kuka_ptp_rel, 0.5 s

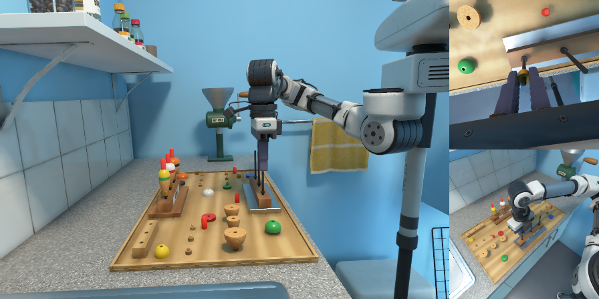R joints 57 103 -68 133 -65 96 -113, 550 73 124, 1 0 -100, 23 -97 0, 15. Torso joints 626. Base. Camera 494 776 299, 21 -96 -19, -98 -21 -3

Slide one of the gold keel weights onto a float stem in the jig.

PTP_REL {A1 -0.06, A2 -3.12, A3 -7.13, A4 3.09, A5 -6.95, A6 -3.40, A7 1.03}
GRIP(28.5)
